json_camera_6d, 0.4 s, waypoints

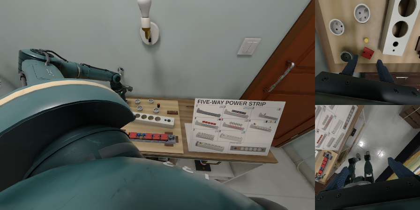R 381 114 118, 0 71 70, 68 52 -52, 110. L -251 -10 752, 0 71 71, -30 67 -68, 52. Base. Head 47 45. Camera 602, 0 -71 -70
{"right": {"position": [0.381, 0.114, 0.118], "rotation": [0.734, -0.476, 0.484, 0.679, 0.515, -0.523], "gripper": 0.110}, "left": {"position": [-0.251, -0.010, 0.752], "rotation": [0.955, 0.207, -0.213, -0.296, 0.674, -0.677], "gripper": 0.052}, "base": [0.000, 0.000, 0.000], "head": [0.824, 0.778]}

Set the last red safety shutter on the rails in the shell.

{"right": {"position": [0.381, 0.114, 0.119], "rotation": [0.734, -0.476, 0.484, 0.679, 0.515, -0.523], "gripper": 0.110}, "left": {"position": [-0.251, -0.012, 0.750], "rotation": [0.922, -0.274, 0.274, 0.387, 0.647, -0.656], "gripper": 0.053}, "base": [0.000, 0.000, 0.000], "head": [0.824, 0.778]}
